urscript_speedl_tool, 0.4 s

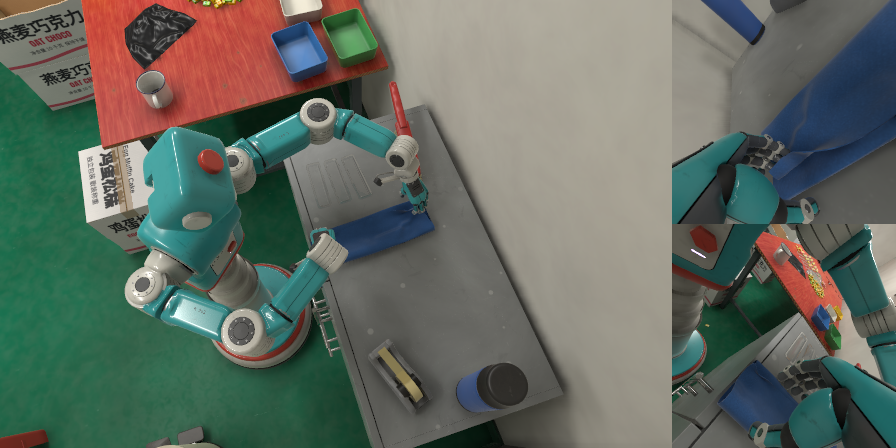R -80 995 358, 3 100 -9, -25 10 96, 40, tips 10 6 82, 14 56 83, 3 56 83, -8 56 80, -18 55 73. L 131 1084 511, -8 99 11, -58 -14 80, 40, tips 10 -6 82, 14 -56 83, 3 -56 83, -8 -56 80, -18 -58 72. Camera 1908, -4 92 39, 100 5 0

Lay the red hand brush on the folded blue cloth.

speedl(in_tool([0.010, -0.120, -0.023, -0.12, 0.02, 0.14]), a=5) # right
rq_move(91) # right
set_thumb([0.000, 0.000, 0.000]) # right
set_index([0.000, 0.000, 0.000]) # right
set_middle([0.000, 0.000, 0.000]) # right
set_ring([0.000, 0.000, 0.000]) # right
set_little([0.000, 0.000, 0.000]) # right
speedl(in_tool([-0.017, 0.055, -0.002, 0.01, 0.00, -0.01]), a=5) # left
rq_move(93) # left
set_thumb([0.000, 0.000, 0.000]) # left
set_index([0.000, 0.000, 0.000]) # left
set_middle([0.000, 0.000, 0.000]) # left
set_ring([0.000, 0.000, 0.000]) # left
set_little([0.000, 0.000, 0.000]) # left
